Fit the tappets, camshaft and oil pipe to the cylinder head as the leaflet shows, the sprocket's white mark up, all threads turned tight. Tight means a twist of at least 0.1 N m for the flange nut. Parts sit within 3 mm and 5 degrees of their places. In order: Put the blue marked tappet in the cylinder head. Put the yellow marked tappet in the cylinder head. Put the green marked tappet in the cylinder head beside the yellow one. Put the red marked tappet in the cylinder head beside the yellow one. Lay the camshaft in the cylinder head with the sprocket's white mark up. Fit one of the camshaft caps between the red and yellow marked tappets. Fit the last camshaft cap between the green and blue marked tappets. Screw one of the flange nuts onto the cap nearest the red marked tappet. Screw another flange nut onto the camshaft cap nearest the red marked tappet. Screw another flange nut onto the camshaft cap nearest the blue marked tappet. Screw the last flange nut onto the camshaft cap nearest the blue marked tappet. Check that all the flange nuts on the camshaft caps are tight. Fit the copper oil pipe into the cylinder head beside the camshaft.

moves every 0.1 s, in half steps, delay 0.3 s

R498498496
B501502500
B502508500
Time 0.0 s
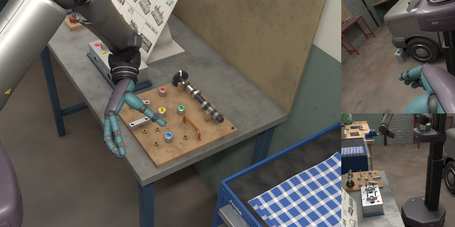C543 R485667407562552441427511432096t515488623i521606624m504606625r487607622l472604602e456574403

R499500498 B505517500
B507526500
B510534501
B512541501
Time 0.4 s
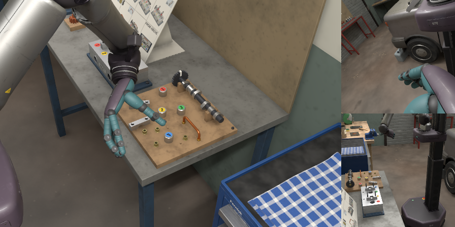C543 R484667408562552441427511432096t515488623i521606624m504606625r487607622l472604602e456574404

B514547501
B516553500
B518559500
B519563501
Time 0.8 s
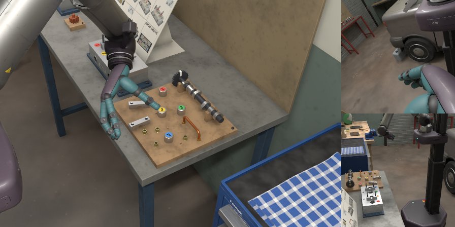C543 R480667424562552441427511432096t515488623i521606624m504606625r487607622l472604602e452574418

B519566501
B520569501
B520570500
B521570501
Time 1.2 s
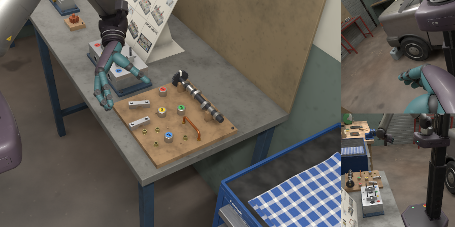C543 R474667445562552441427511432096t515488623i521606624m504606625r487607622l472604602e445574442

B520569501
B520568501
B519565501
B518561501
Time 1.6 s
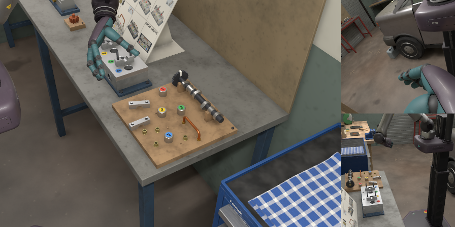C543 R464667479563551441428511432096t515488623i521606624m504606625r487607622l472604602e437574471

B516556501
B515550500
B513544500
B511537500
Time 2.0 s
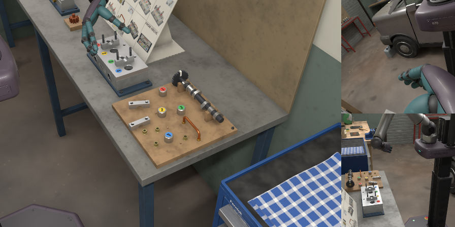C543 R456667506563551442428511432096t515488623i521606624m504606625r487607622l472604602e429574498

B508529500
B506521500
B504512500
hold
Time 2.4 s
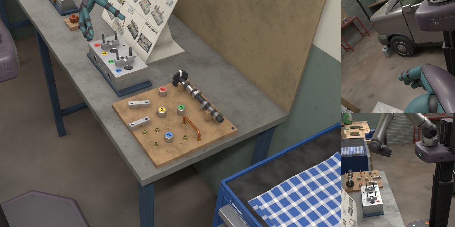C543 R451667523563551442428511432096t515488623i521606624m504606625r487607622l472604602e423574517

hold
hold
hold
hold
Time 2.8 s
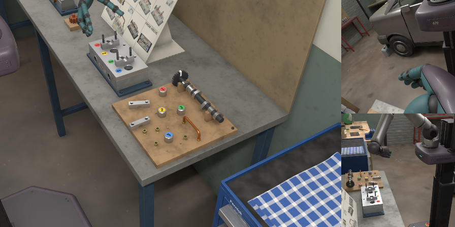C543 R450667527563551442428511432096t515488623i521606624m504606625r487607622l472604602e421574523

R499502498
R500512496e500514500
R500528496e500530500
R500548496e503548501
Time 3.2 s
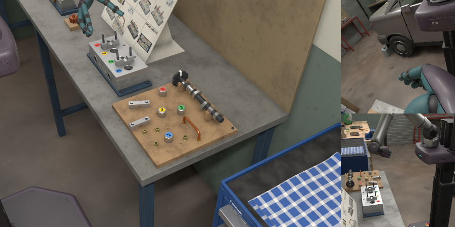C543 R450667527563551442428511432096t515488623i521606624m504606625r487607622l472604602e422574523

R498562496e504560504
R498566496e504564504
R498562496e504562503
R498550496e499554498
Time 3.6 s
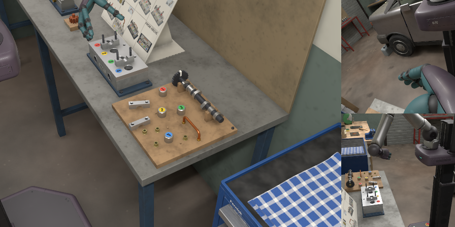C543 R450671527563551442428511432096t515488623i521606624m504606625r487607622l472604602e422577523

Re496538496
hold
hold
R501500497
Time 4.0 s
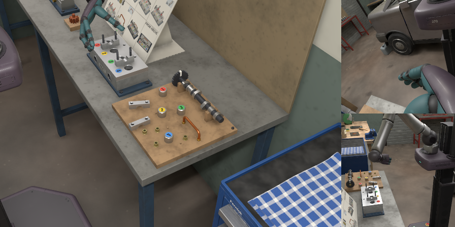C543 R450681527563551442428511432096t515488623i521606624m504606625r487607622l472604602e422586524

hold
hold
Rm500499500
Ri498500500m500485500r500492501l500499501
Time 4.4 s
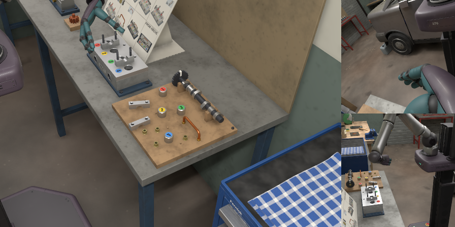C543 R450682527563551442428511432096t515488623i521606624m504606625r487607622l472604602e421589523

Ri496500500m500453485r500462496l502480507
Ri495500500m501446465r502438471l505448498
Rm502460454r503448450l507439471
Ri498500500m502484466r503476452l505461452
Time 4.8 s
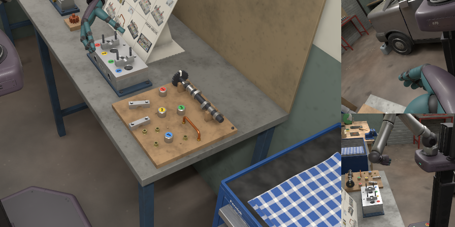C543 R450682527563551442428511432096t515488623i520606624m504595625r487600622l472603603e422589523

Rl502488465
Rm501499495l500501484
hold
R504500491501498502500t500511501i500489501m500500499l500501497
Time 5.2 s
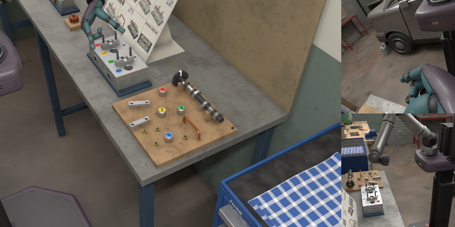C543 R450682527563551442428511432071t515488623i516605624m506544577r490540571l479538569e422589523

R516498479503496505500
R536500460504494509500t500514501i500486501
R555502439507490514500t500512500i500487500
R575510418510486520500t500513500i500487500
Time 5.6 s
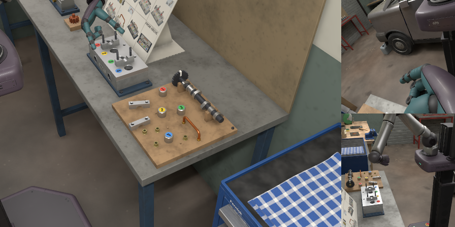C543 R450682527563552442428510431062t515494624i515598625m506544574r490540567l478539560e422589523

R595522399512482525500t500505500i500496500
R607538387514480529500t501520498i501482498m500500498r500501498l501500498
R611552382514480529500t500504500i500497500m499500500r500500499l501500500
R610568385514480529500t500503500i500496500m500500501
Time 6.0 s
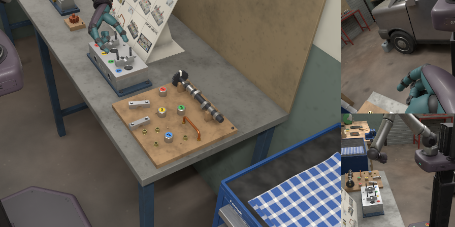C543 R459683518561558447431508428038t515510624i515582625m506544574r490540567l478539560e423587517

R607580387514480529500t499494501i499507501m500500501r500500501
R599584397513480527500
R586582408512484523500t500498500
R568572426509486518500
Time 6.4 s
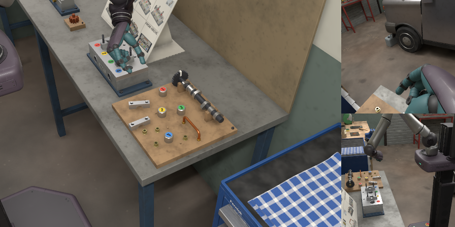C543 R476692502556571458438503422028t515517624i516576625m506544574r490540566l479539560e428587505

R550560444506490513500
R534542461504492509500
R519524479
hold
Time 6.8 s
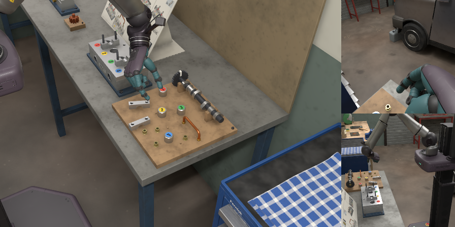C543 R489705489550580467444500417032t515514625i515579626m506544574r490540566l479539560e436594497

R501504497
hold
hold
hold
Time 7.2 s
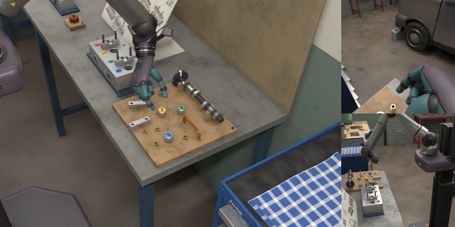C543 R492709485548582469447500415032t515514625i515579626m506544574r490540566l479539560e439598494

hold
hold
R496498497
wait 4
R500508491500484500500t500504500i500496500
R505520482500466500500t501514498i501487498m500500498r500500498l500500498
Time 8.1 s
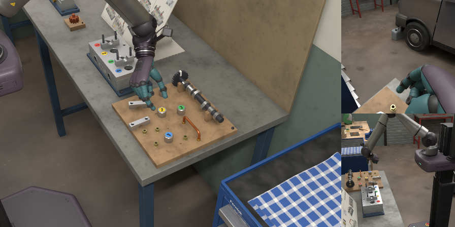C543 R492709485548582469447500415032t515514625i515579626m506544574r490540566l479539560e439598494

R511548468500446500500t500507499i500494499m500500499r500500499l500500499
R514574457500432500500t500498500i500502500m500500501r499500500l500499500e514518484
R517598454500424500500r500500501e525536483
R515606454500422500500m500500501r500500501l500500501e531548482
R508594467501432502500e531550482
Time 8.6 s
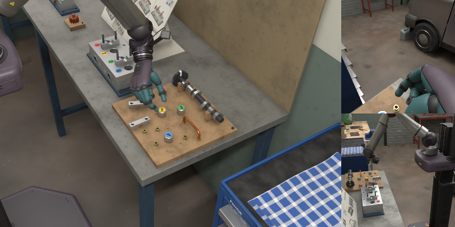C543 R493712483552582476458500409018t516524623i516570624m506544573r490540565l479540559e439597493

R502574477501446502500e525544483
R498546487503466501500e516528488
hold
hold
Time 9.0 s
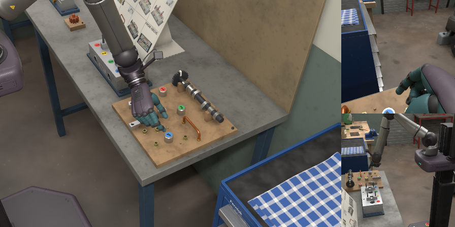C543 R496724478558581494491499400027t515518624i515576625m506544574r490540566l479539560e443603491

R497504499500498500500
hold
hold
R505506502
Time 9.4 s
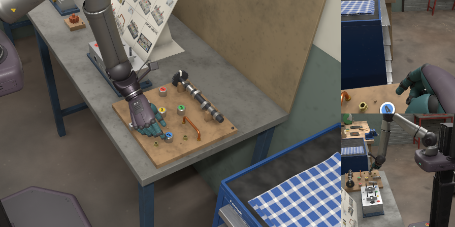C543 R497732476557582506510500401027t515518624i515576625m506544574r490540566l479539560e445606489

R513514503
R517524503
R517528503t500507500i500495500
R513528503t500513500i500488500
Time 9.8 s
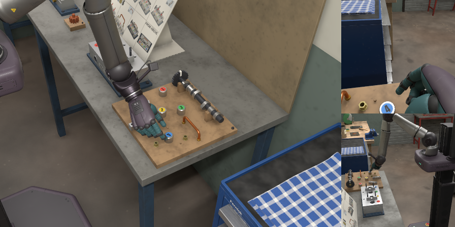C543 R497732476557582506511500401027t515518624i515576625m506544574r490540566l479539560e445607489

R508526503
Rt500504499i500496499m500500499l500500499
R500510500t500508497i501492497m500500497r500500497l500500498
Rt501516495i502484495l501500497
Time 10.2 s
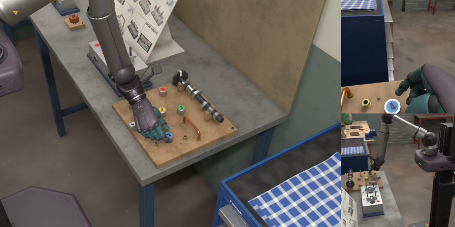C543 R499736476557582506510500401022t515521624i515573625m506544574r490540566l479539560e447611490

R500498500t501517495i502483495m500500497r500500497
R499484498t501517495i503483495m500500497r500500497l501501497
R500468500t501518495i503483495m500500497r500500497
R499456498m500500497r500500497l500500498
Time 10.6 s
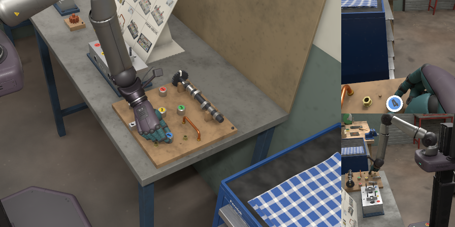C543 R500739477557582506510500401013t516528624i515567625m506544572r490540564l479539558e448613490

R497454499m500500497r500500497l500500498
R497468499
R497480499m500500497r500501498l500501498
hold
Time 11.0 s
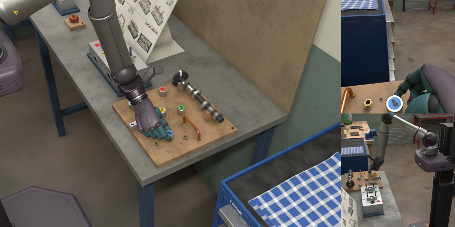C543 R500736477557582506510500401012t515528624i516567625m506544569r490540561l479540555e447610490

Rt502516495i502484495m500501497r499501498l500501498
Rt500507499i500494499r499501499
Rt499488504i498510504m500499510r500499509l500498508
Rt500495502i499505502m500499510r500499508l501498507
